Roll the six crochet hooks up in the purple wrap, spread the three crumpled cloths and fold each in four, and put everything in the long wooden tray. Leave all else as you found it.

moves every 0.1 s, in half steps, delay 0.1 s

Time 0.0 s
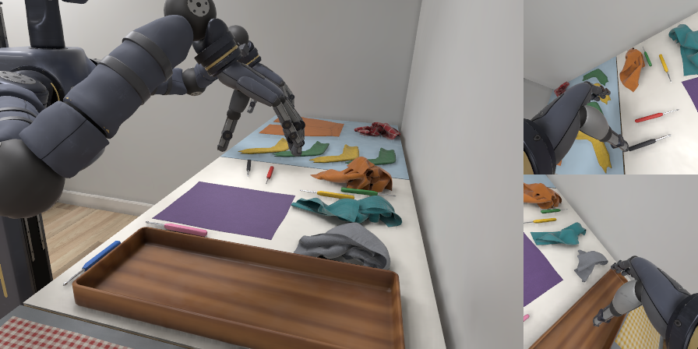C520 R500543402500600500600500506096t515488623i521606624m504606625r487607622l472604602e429543358 L508553534500600500400500494096t515512623i521394624m504394625r487393622l472396602e443541592

hold
R500494500 L500494500
R500480500e500482500 L500480500e500482500
R500464500e500462500 L500464500e500464500
R498452501e500456500 L498452501e500454500
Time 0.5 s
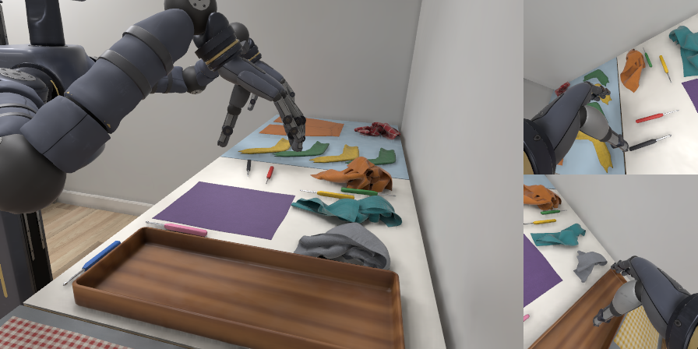C520 R500537402500600500600500506096t515488623i521606624m504606625r487607622l472604602e429539358 L509547534500600500400500494096t515512623i521394624m504394625r487393622l472396602e443537592

R498450501e503456501 L498450501e502454499
R500458500e503460501 L500456500e502460499
R500468500e501470502 L500468500e500470500
R500476500e495470498 L500478500e496472502
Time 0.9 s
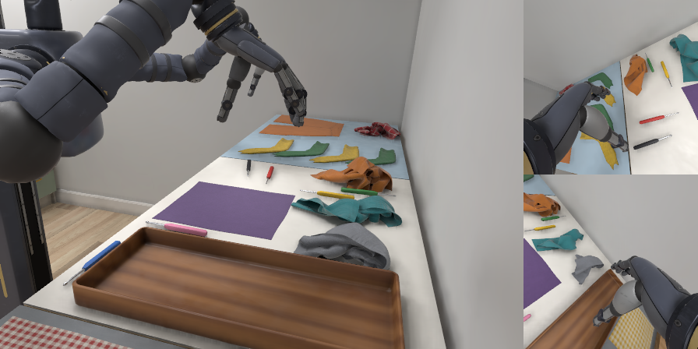C520 R500529402500600500600500506096t515488623i521606624m504606625r487607622l472604602e430531358 L508539534500600500400500494096t515512623i521394624m504394625r487393622l472396602e443528592

Re492480497 Le499480503
hold
hold
hold
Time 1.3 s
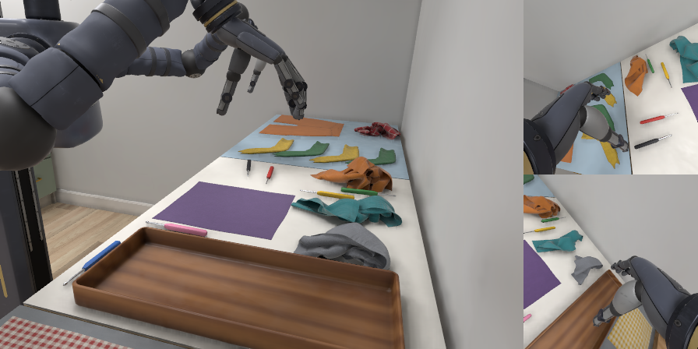C520 R500528402500600500600500506096t515488623i521606624m504606625r487607622l472604602e429528357 L508538534500600500400500494096t515512623i521394624m504394625r487393622l472396602e443526592

hold
B500500499
B500500493
B500500482
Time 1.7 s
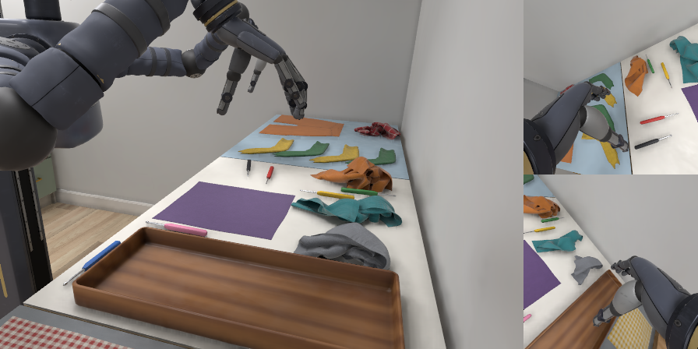C520 R500528401500600500600500506096t515488623i521606624m504606625r487607622l472604602e428528357 L509538533500600500400500494096t515512623i521394624m504394625r487393622l472396602e443526591

B500500469
R498500496 L500498496 B500500458
R498500495 B500500449
B500500441
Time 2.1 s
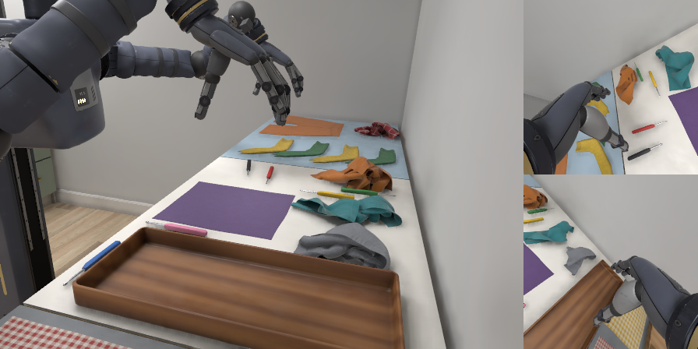C520 R489528385500600500600500494096t515488623i521606624m504606625r487607622l472604602e412528350 L514537516500600500400500506096t515512623i521394624m504394625r487393622l472396602e456526581

L499500498 B500500434
B500500429
R497500499 B500500425
L499500498 B500500423
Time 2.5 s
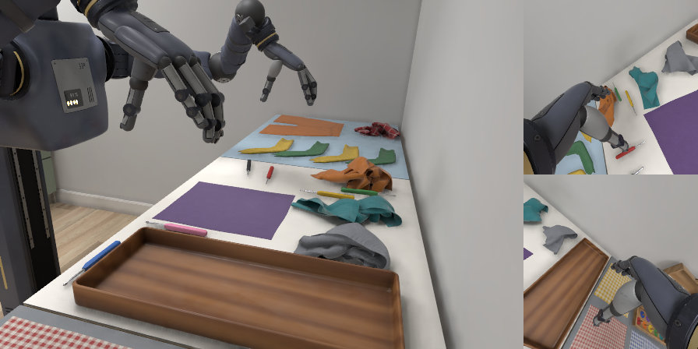C520 R465528361500600500596500473096t515488623i521606624m504606625r487607622l472604602e383528343 L517538483500600500404500527096t515512623i521394624m504394625r487393622l472396602e475526559

B500500422
B500500424
B500500427
B500500431
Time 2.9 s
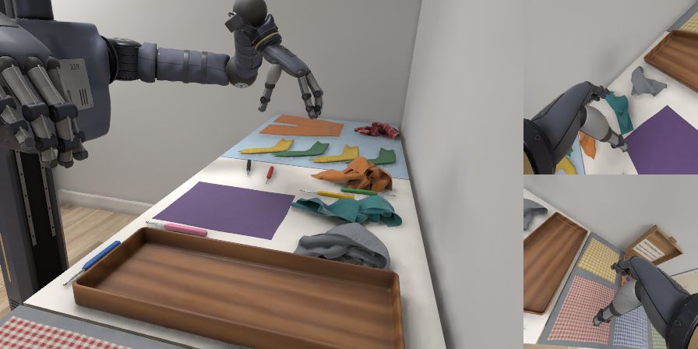C520 R434528341500600500587500451096t515488623i521606624m504606625r487607622l472604602e350528343 L513538447500600500413500549096t515512623i521394624m504394625r487393622l472396602e490526532

B500500438
B500500446
L501498502 B500500455
R503498501 L502498504 B500500465
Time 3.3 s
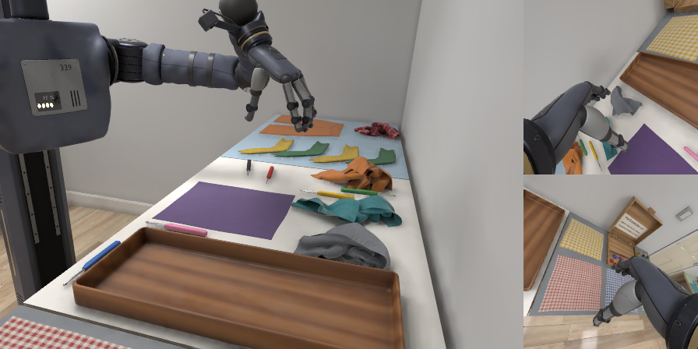C520 R409528331500600500578500437096t515488623i521606624m504606625r487607622l472604602e326528348 L505538423500600500422500563096t515512623i521394624m504394625r487393622l472396602e496526510

B500500476
R503500503 L502500504 B500500487
R503500503
hold
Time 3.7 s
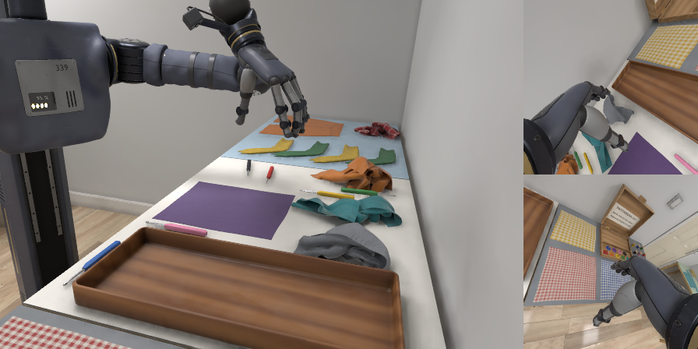C520 R402528330500600500575500433096t515488623i521606624m504606625r487607622l472604602e320528349 L502537416500600500426500567096t515512623i521394624m504394625r487393622l472396602e497526504

L501500502
hold
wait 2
Li499500500m500507500r500502500
Li497500500m500533494r500520501l501508504
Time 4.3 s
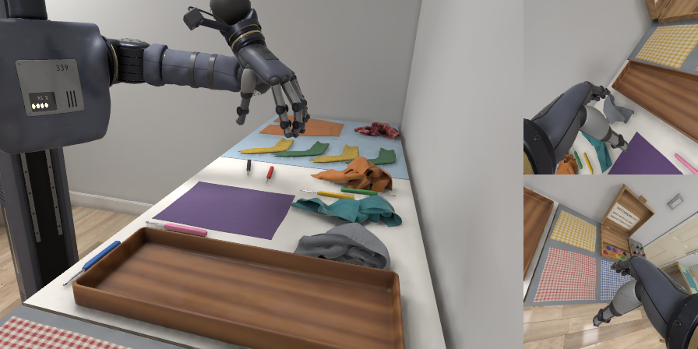C520 R402528330500600500575500433096t515488623i521606624m504606625r487607622l472604602e321528349 L502537417500600500425500567096t515512623i521394624m504394625r487393622l472396602e497526504

Li495500500m501556473r501552487l503537506
Li495500500m502552456r502563458l507561486
Lm502529460r502544447l506555457
Lm501509477r502516459l505528452
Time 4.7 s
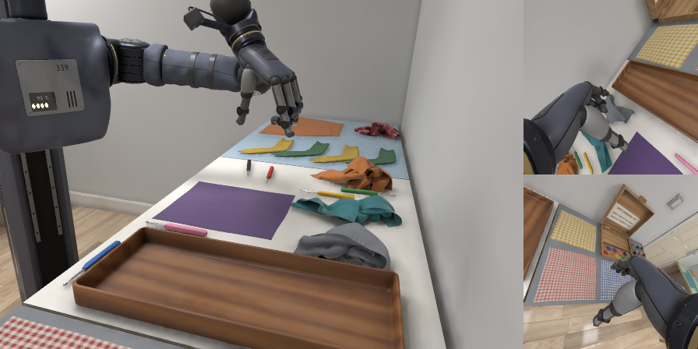C520 R402528330500600500575500433096t515488623i521606624m504606625r487607622l472604602e321528349 L502537417500600500425500567072t515512623i515395624m506455585r489459585l478457590e497526504

Lm501503492r501502485l501504471
Lm500501494l500499491
Lm500500496r500500498
Lr500499496l500500498
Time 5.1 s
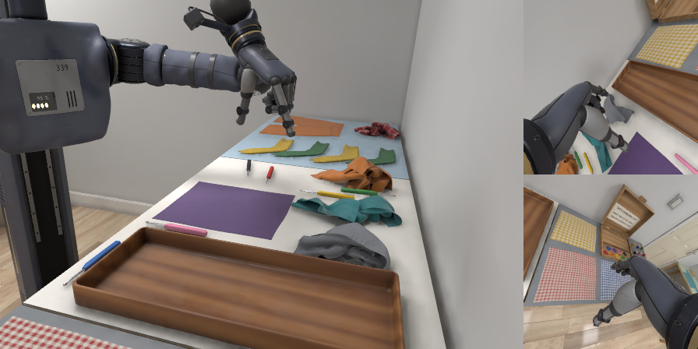C520 R402528330500600500575500433096t515488623i521606624m504606625r487607622l472604602e321528349 L502537417500600500425500567072t515512623i515395624m506457576r490461570l479461561e497526504

Ri498500500m500487500r500495501 Lr500499497
Ri496500500m500461491r500472499l501485506
Ri495500500m501443468r501440477l505454502
Rm502453453r502441452l507436478
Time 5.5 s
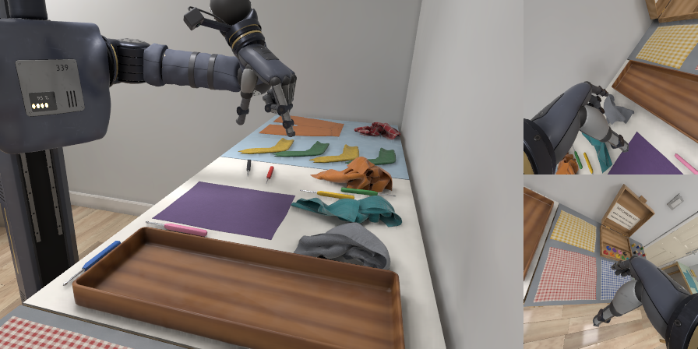C520 R402528330500600500575500433084t515488623i518606624m504568616r486575620l473586609e321528349 L502537417500600500425500567072t515512623i515395624m506457574r490460566l479461559e497526504

Ri498500500m502476459r504465447l506452454
Rm501494478r502491466l504479458
Rl501499476
Rr500500497
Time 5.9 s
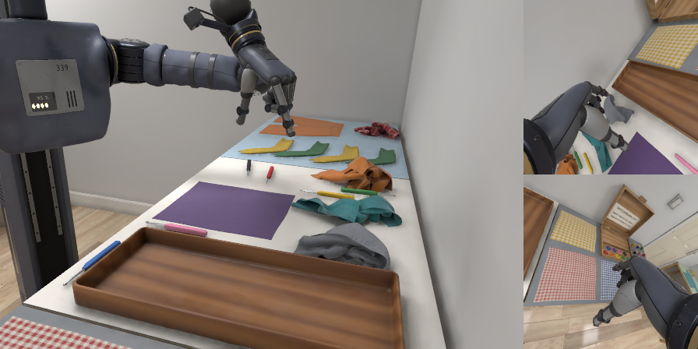C520 R402528330500600500575500433072t515488623i516605624m506544575r490540568l478538565e321528349 L502537417500600500425500567072t515512623i515395624m506457574r490460566l479461559e497526504

hold
hold
Rl500500499
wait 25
R501500502
R504500505503500497500
R511502510508500492500
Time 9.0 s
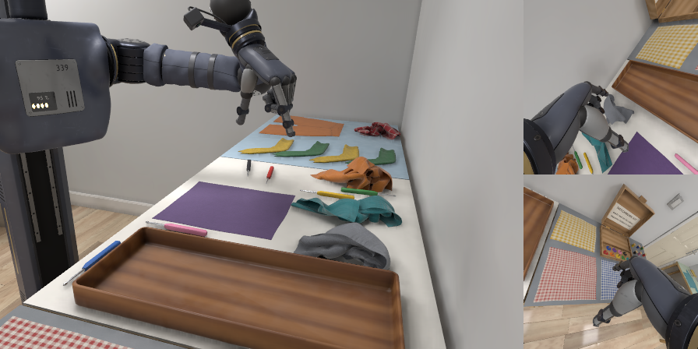C520 R403528330500600500575500433072t515488623i516605624m506544575r490540567l478539560e321528349 L502537417500600500425500567072t515512623i515395624m506457574r490460566l479461559e497526504

R517502514510500489500e492496501
R523502523515500485500e490496502
R528500529520500480500e488500503
R533500536527500477500e488502503
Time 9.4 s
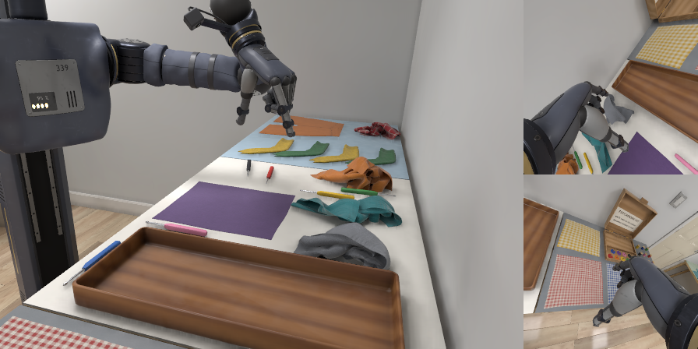C520 R408528335512599512575499433072t515488623i516605624m506544575r490540566l478539560e319528350 L502537417500600500425500567072t515512623i515395624m506457574r490460566l479461559e497526504

R536496543534502474500e486500504
R539490549542504471500e486500504
R539484555547506468500e483500505
R538476557555508467500e481502506
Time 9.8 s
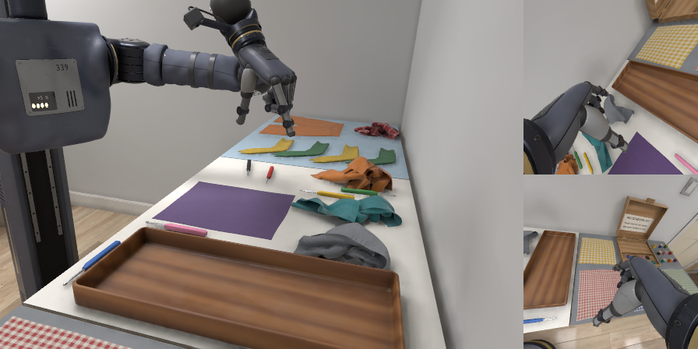C520 R416526345530589536573503432072t515488623i516605624m506544575r490540567l478539560e316528351 L502538417500600500425500567072t515512623i515395624m506457574r490460566l479461559e497526504

R536466556566510467500e479498507
R532458554575514467500e477498508
R529446546581516466500e475498509
R525436533591518469500e475496509
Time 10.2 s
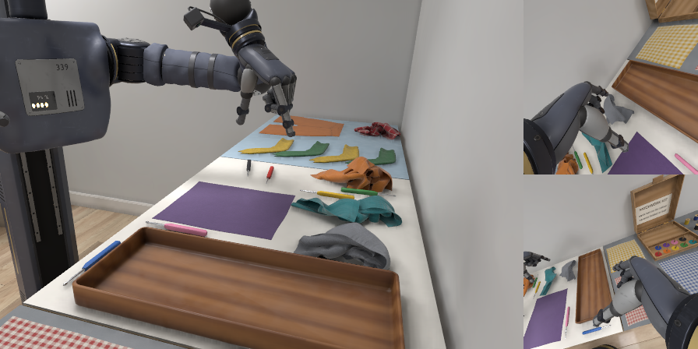C520 R425517359553550569570521431072t515488623i516605624m506544575r490540567l478539560e311528352 L502538417500600500425500567072t515512623i515395624m506457574r490460566l479461559e497526504

R519428513601520471500e472496510
R512426493606524473500e474498511
R506430469613526474500e474498511
R499438444620526476500e474496511
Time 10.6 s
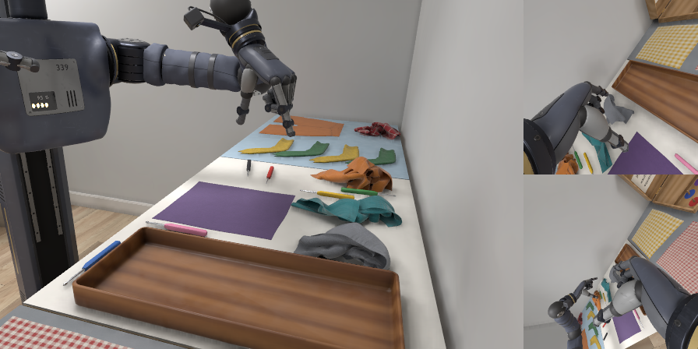C520 R429498360569480570567554449072t515488623i516605624m506544575r490540567l478539560e306527354 L502537417500600500425500567072t515512623i515395624m506457574r490460566l479461559e497526504

R490452417624528478500e471494513
R484472400626528478500e473490512
R493486415628522474500e491498504
R515494454629510472500
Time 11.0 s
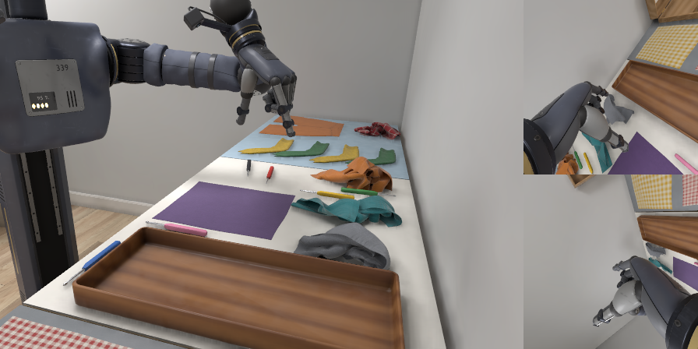C520 R427487337567425497575566504072t515488623i516605624m506544575r490540567l478539560e302526356 L502537417500600500425500567072t515512623i515395624m506457574r490460566l479461559e497526504

R535506489631498469500
R543524508631492471500e550528480
R541544519629490476500
R538558531626492479500
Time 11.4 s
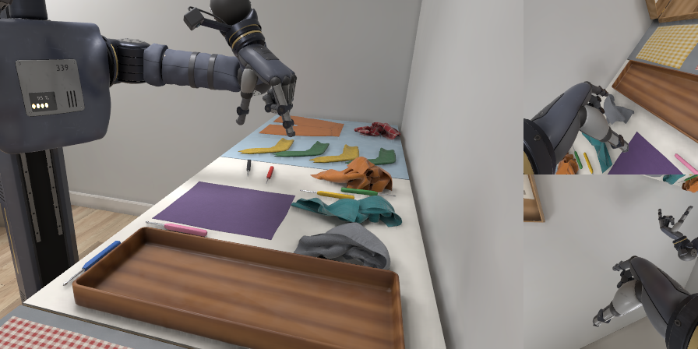C520 R435493335554450432583518553072t515488623i516605624m506544575r490540567l478539560e312531352 L502538417500600500425500567072t515512623i515395624m506457574r490460566l479461559e497526504

R536576543625494487500e555528487
R532586558619496493500e554518489
R526590569611498499500e551520493
R517590580605502504500e550526494
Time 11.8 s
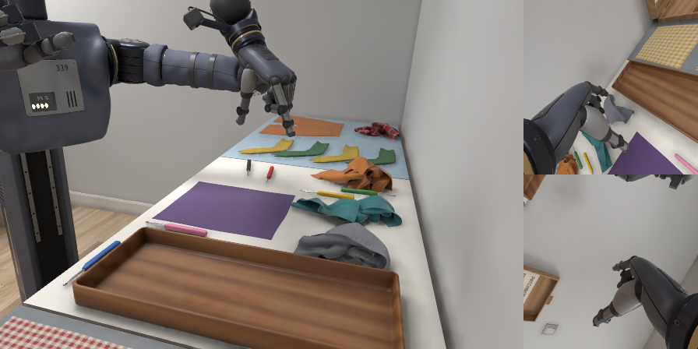C520 R442511344555511417581469550072t515488623i516605624m506544575r490540567l478539560e324537350 L502537417500600500425500567072t515512623i515395624m506457574r490460566l479461559e497526504

R505588587598506509500e550520495
R496582591589508513500e547518497
R487574591579510516500e544518500
R479568588570510520500e543516503
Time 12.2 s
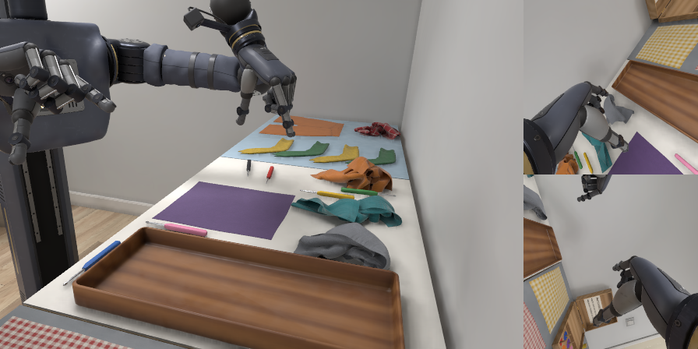C520 R442532364549567444585450516072t515488623i516605624m506544575r490540567l478539560e334542350 L502537417500600500425500567072t515512623i515395624m506457574r490460566l479461559e497526504

R475560583560512522500e539514500
R469552575552512523500
R468544566543512523500
R467536558536512521500
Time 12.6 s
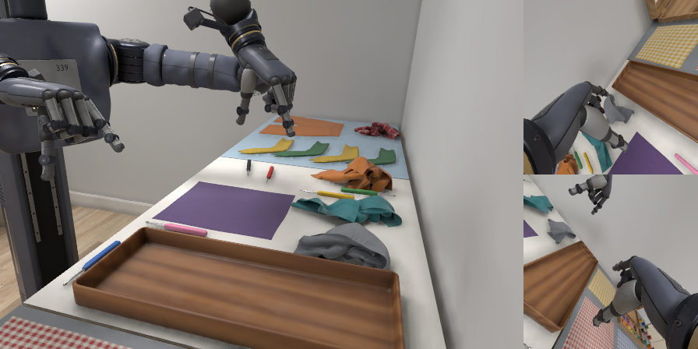C520 R435546383532591475593464488072t515488623i516605624m506544575r490540567l478539560e342545350 L502537417500600500425500567072t515512623i515395624m506457574r490460566l479461559e497526504

R469530549528510518500
R472524541521510517500
R476518530515508515500
R482512523511506510500
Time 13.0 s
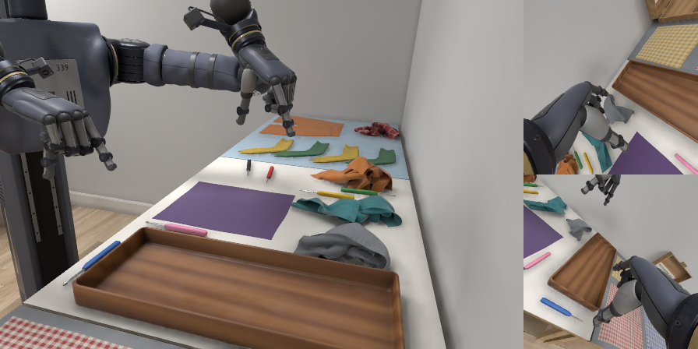C520 R428553394518598491595480475072t515488623i516605624m506544575r490540567l478539560e347547351 L502537417500600500425500567072t515512623i515395624m506457574r490460566l479461559e497526504

R488508516508504508500
R492506508504502505500
R496502502
hold
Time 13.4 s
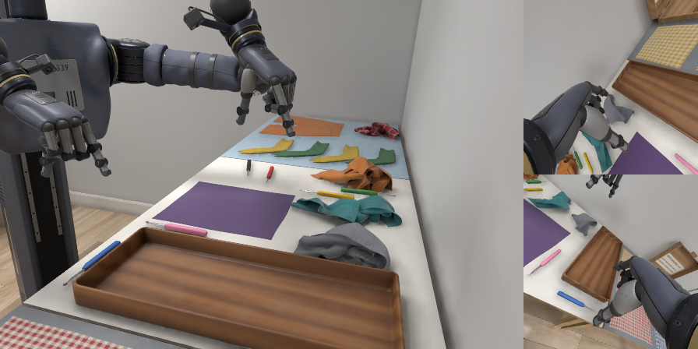C520 R426555397513599496595486472072t515488623i516605624m506544575r490540567l478539560e348547352 L502537417500600500425500567072t515512623i515395624m506457574r490460566l479461559e497526504

hold
hold
R501508502t500503501i500497501 L523516533501510497500t500497501i500508502
R501516502t500511501i499489501 L549530566503522497500t500489502i500517500
R504518505t500511501 L560536581503526497500t500489501i500516497
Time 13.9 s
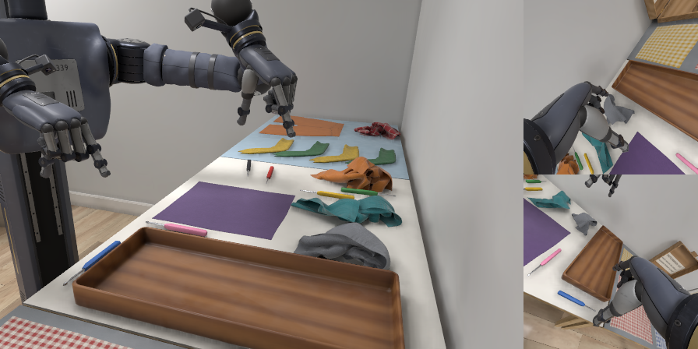C520 R425556397514599496595486472070t515489623i516604624m506544575r490540567l478539560e347548352 L506540421501600501429500570068t515511623i515399625m506457574r490460566l479461559e498528513

R504518505t500512500i500487498 L558536577502526495500t500488500i500512492
R503518503t500509496i500487489 L554534573502526495500t500491497i501512483
R503518501t500511491i501485483 L552534569502526495500t500490492i501511486
Rt501513483i501489485 L554534568502526495500t500487484i501510491
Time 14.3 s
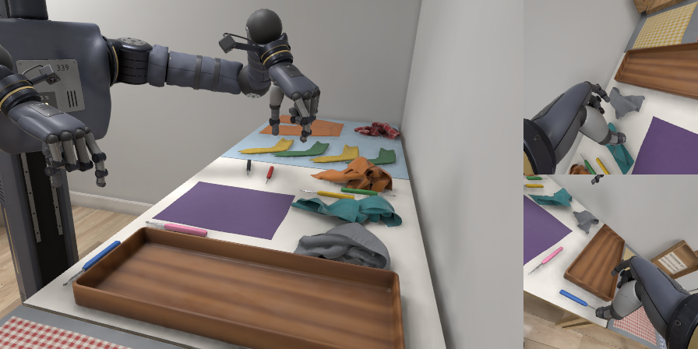C520 R426560398513599496595486472044t515505623i515584619m506544575r490540567l478539560e347551353 L518547438505600502444501583042t515496623i516420613m506457574r490460566l479461559e495531533

Ri501490492 L550534563503524497500t500490485i501510498
R500500500t500511490i501490498 L530520539501514497500t501490489i501505500
Rt501510497i501495500 Lt501490496i501505500
Rt501510499i501495500 Lt501490499i500503500
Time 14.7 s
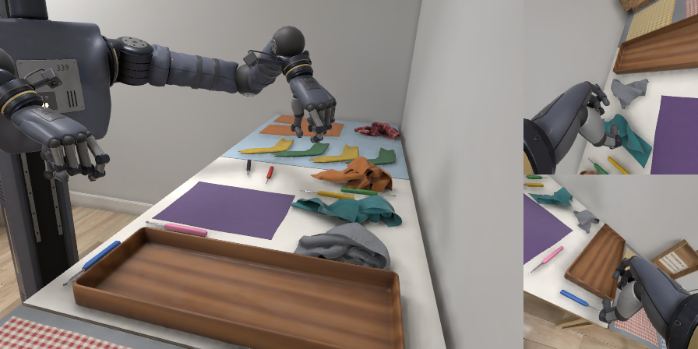C520 R427561398513599496595486472024t516518607i517571608m506544575r490540567l478539560e347551353 L527553449508600502457501590024t516482607i517430608m506457574r490460566l479461559e492532541

Rt500499500i500499500m500500499r500500499 Lt500497500
Rt499499499i500496499m500500497r500500497l501501498 Li500502500
Rt500499500i500498500m500499500r500500499l501500500 Lt500499500
Rt500503500m500500501r500500501 L500500500t501497500
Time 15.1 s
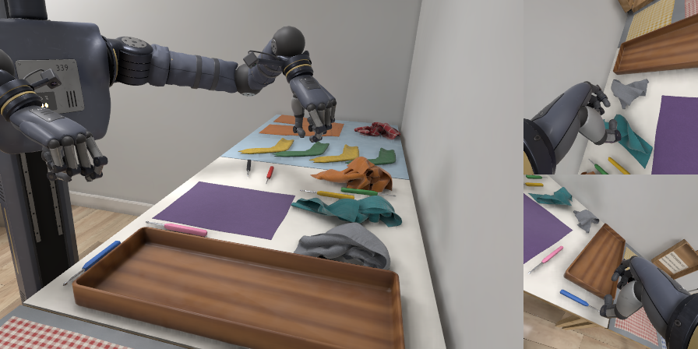C520 R427561398513599496595486472019t516522606i517567607m506544573r490540565l479539559e347551353 L527553448508600502456501590017t516477607i517433608m506457574r490460566l479461559e492532541

Rt501504500l500500501 Lt500499499i500502499
Rt500501500i500499500r500500501 L501502502500502500500t501499499i500501500
R501510502501500502500t500501500 L521514523502510499500t500499499i500502499r500500499
R503520503502500504500 L546530550503518497500t500499500i500500501
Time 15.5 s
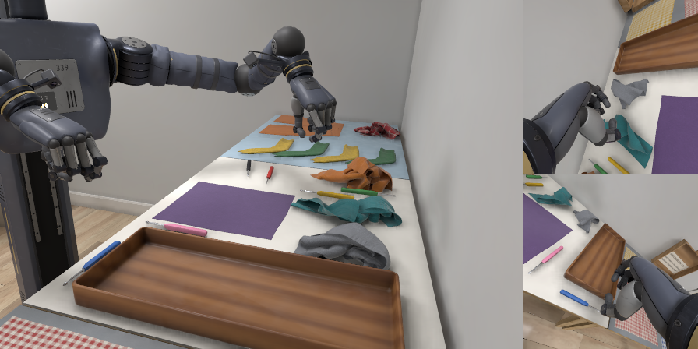C520 R426562398513599496595486472015t517525606i517566608m506544574r490540566l479539560e346551353 L528554450508600503459501591014t517474606i517434608m506457574r490460566l479461559e491532543

R506526504502500505500t501504499i501496499m500500497r500500497l500500498 L557538565502524495500t500499500i500501500
R506526504502500505500t500502500i500499500m501500500r500500499l501500500 L558540566499526494500t500499500i500499500e483494540
R505524502501500506500t500503499i500498499m500500499l501500500 L555538561499524494500t500499500e487494530
R504524500500500504500t500501500i499501500m500500502r500500502 L553536555502524495500i500501500
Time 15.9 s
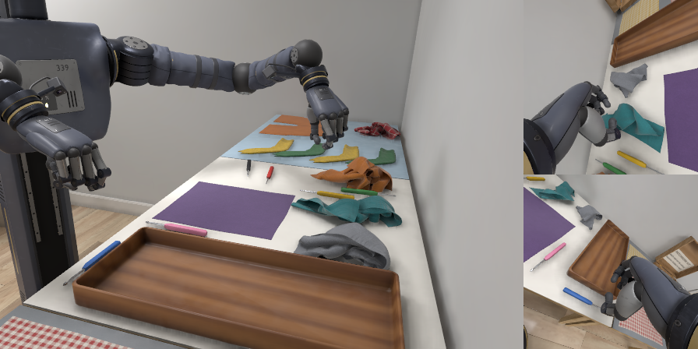C520 R427567399509600498595490472011t517528606i518564607m507543573r490540565l479539559e347554354 L540562463512599502475501597013t517473606i517434608m506457574r490460566l479461559e488531551

R503524501502500504500r500500501l500500501 L549536553504526494500i500501500
R502526504502500505500i500501501 L547536552503526492500
R502524504 L542536547501524493500
R502522504500500500500 L541536543502524495500
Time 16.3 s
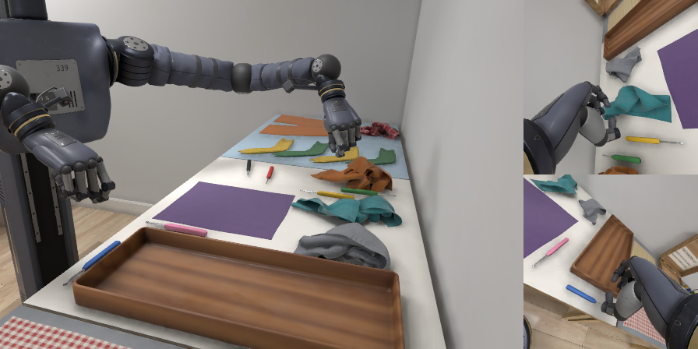C520 R428573399506600498596494472011t517529606i518565608m506544574r490540566l479539560e347556355 L552571475517598500495501600012t517472606i517434608m506457574r490460566l479461559e487533551

R500524504499500498500 L539534540502522495500
R500524504498500496500 L538532536500518496500
R500522504 L533532536500514496500
R500522504499500498500 L532532534500512496500
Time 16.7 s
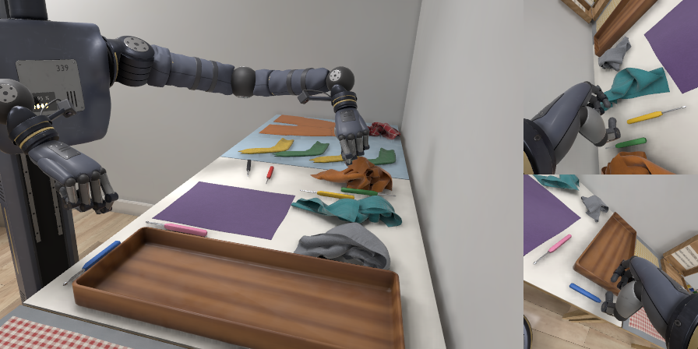C520 R428578400507600498596492472011t517529606i518565608m506544575r490540566l479539560e345559357 L560578483520598498510500600012t517472606i517434608m506457574r490460566l479461559e488536548

R500522504498500496500 L532530532500514496500
R500522504 L529530527501514497500
R498522505501500497500e486506504 L526530526500514496500
R498522505501500497500e488504503 L523528523500512496500
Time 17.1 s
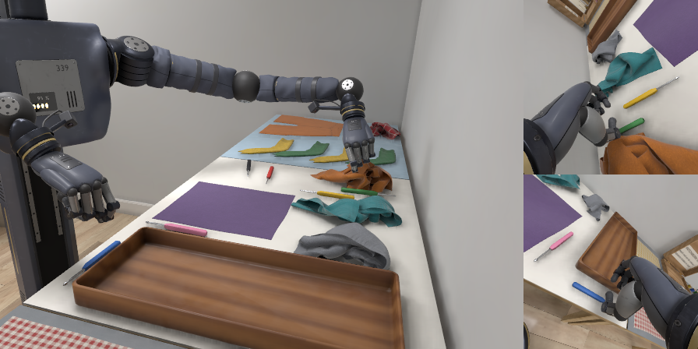C520 R428582401509600497596491472011t517529606i518565608m506544575r490540566l479539560e342561358 L566584489522597495518500598012t517472606i517434608m506457574r490460566l479461559e491538542

R500514504499500498500 L515518513501508497500
L506506504
hold
hold
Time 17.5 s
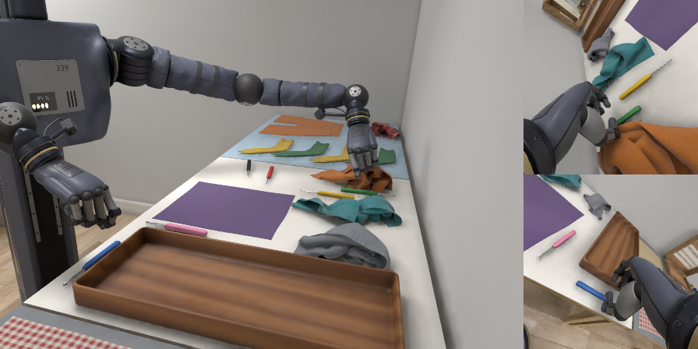C520 R428585402510599497595490472011t517529606i518565608m506544575r490540566l479539560e342562358 L569587492523597495523500597012t517472606i517434608m506457574r490460566l479461559e492539538

hold
Li500499501
Lt501503506i499494508
Lt501515515i497481516
Lt501528517i497468515
Lt497534511i499468507
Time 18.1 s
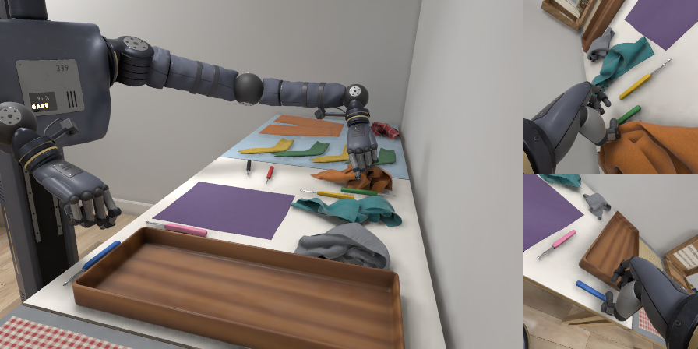C520 R428584402510599497595490472011t517529606i518565608m506544575r490540566l479539560e342562358 L569587492523597495523500597035t518486620i514415624m506457574r490460566l479461559e492539539

Lt498524503
Lt498513499i501493499
Lt499505499i500498500
Lt499503499
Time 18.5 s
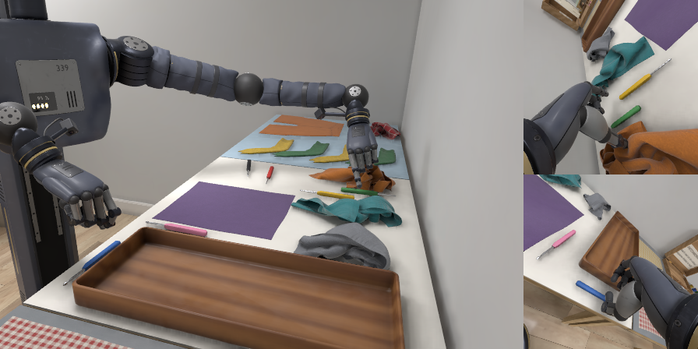C520 R428584402510599497595490472011t517529606i518565608m506544575r490540566l479539560e342562358 L569587492523597495523500597069t516510624i515395624m506457574r490460566l479461559e492539539

hold
Rt500499502i500501502
Rt501493509i499509510m499500510
Rt501480517i500524517m498514534
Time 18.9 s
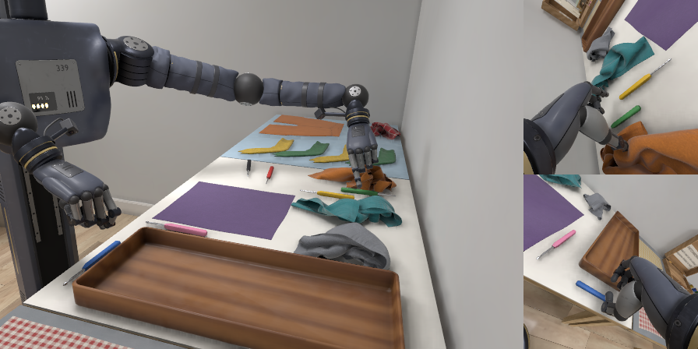C520 R428584402510599497595490472012t517528607i518566609m506543575r490540566l479539560e342562358 L569587492523597495523500597071t515512623i515396624m506457574r490460566l479461559e492539539

Rt499470516i502534514m499537547
Rt497468508i506529506m501558539
Rt499478501i506513500m502551518
Rt499489499i505505499
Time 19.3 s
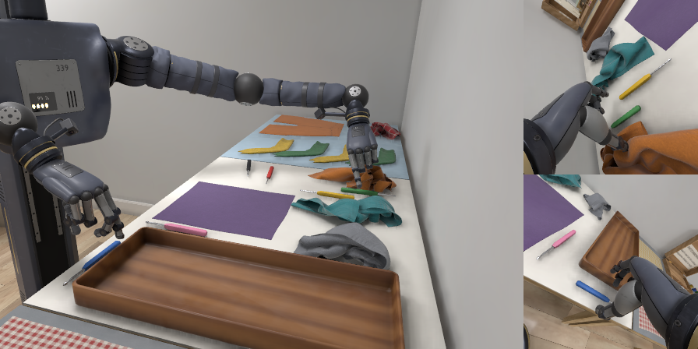C520 R428584402510599497595490472092t516492624i522603625m506595626r490540566l479539560e342562358 L569587492523597495523500597071t515512623i515396624m506457574r490460566l479461559e492539539

Rt499496499i502503499m500511499
hold
Rt499505501i500497501m500498500 Lt500494502i500502501
Rt500514501i500488501m500489500 Lt500483502i500511501
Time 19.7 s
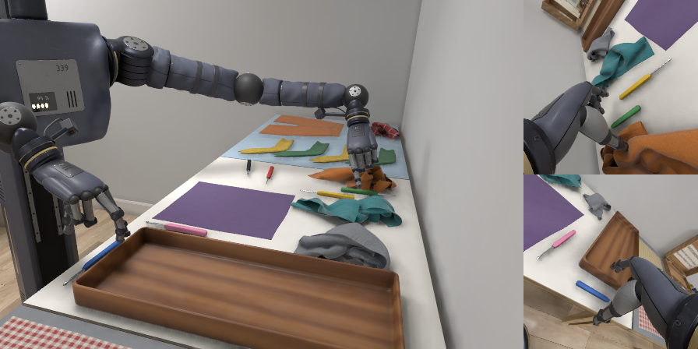C520 R428584402510599497595490472096t515489623i524606624m506606625r490540566l479539560e342562358 L569587492523597495523500597071t515512623i515396624m506457574r490460566l479461559e492539539

Rt500515501i500486501m500488500 L500502500t500483501i500512501
R500500500501500502500t500512500i500489500m500489500 Lt500488500i500512500
Rt500511500i500491500m500488500 Lt500491500i500511500
Rt500513500i500490500m500488500 L501500502t500486500i500512500
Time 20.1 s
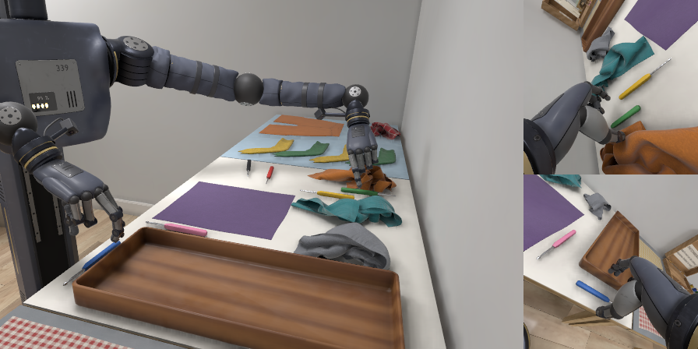C520 R428585402509600497595490472069t515506624i524589626m506591625r490540566l479539560e342562358 L569587492523597495523500597045t515494624i515412625m506457574r490460566l479461559e492539538

R500502500501500502500t500514500i500490500m500488500 L501502502t500486500i500512500
Rt500511500i500490500m500488500 Li500511500
R501500502t500509500i500489500m500488500 Lt500491500i500512500
Rt500509500i500487500m500488500 L500500500t500492500i500512500
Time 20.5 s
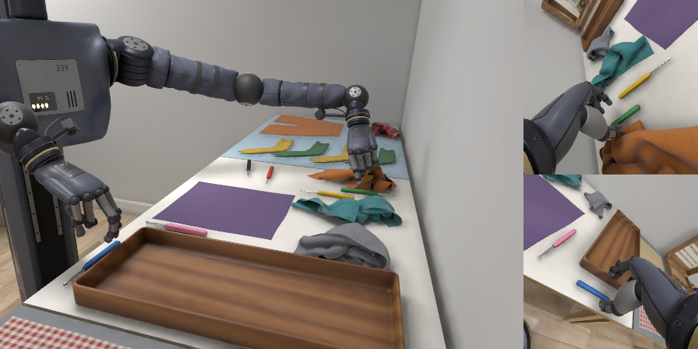C520 R428585402508600498596491472043t515519625i524578626m506577626r490540566l479539560e343562358 L569588492523597495523500597025t515481625i515425626m506457574r490460566l479461559e492539538

R499500503501500502500t500499500i500498500m500499500 Lt500492500i500506500
Rt500505499i500496499m500497499r500500498l500500498 L500500500t500496500i500505500
R500500500501500502500t500504500i500495500m500495500r500501500l501500500 L500502500t500499499i500503499
Rt500504499i500495499m500496499r500500499 Lt501495498i501508498m500500498r500500499l500500499
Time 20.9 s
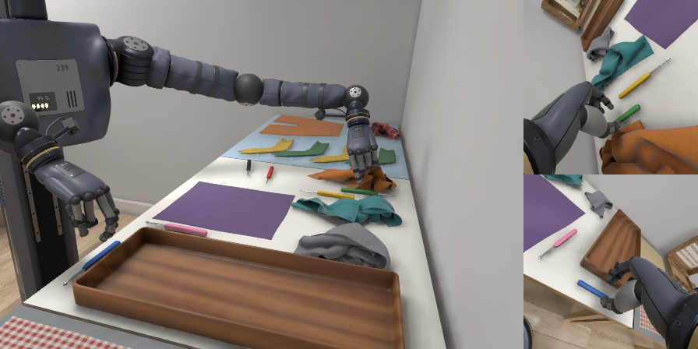C520 R428585402507600498596493472028t515526624i524569625m506569625r490540565l479539559e343562358 L569588492523597495523500597012t515473624i515434626m506457574r490460566l479461559e492539538

Rt500505499i500495499m500496499r500501498l500500498 Lt500499500i500501500m500499500r500500501l500500501
R501500502501500502500t500499500i500499500m500499500r500500501l500500501 L501500502r500500501
Rt500503500i500498500m500498500r500499500l500500499 Li499497501m500500501l500500501
Rt500505499i500497500m500498500r500500498l500501498 L502502499
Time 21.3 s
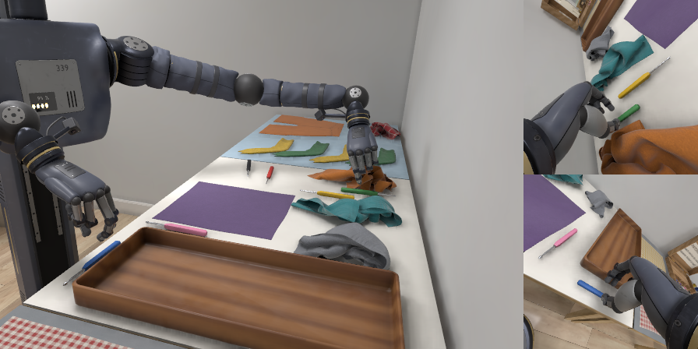C520 R428585402506600499596494472022t515528624i524565625m506566625r490540565l479539559e344562358 L569588492523597495523500597011t515472624i515435626m506456574r490460566l479461560e492539538

R500500500501500502500t500499500i500499500m501500500r500500501l500500501
Rt500498500i500501500 L500502500
R500502500t500497501r500500502l500500502 L501506502
R500504500499500503500m500500501 L503508501
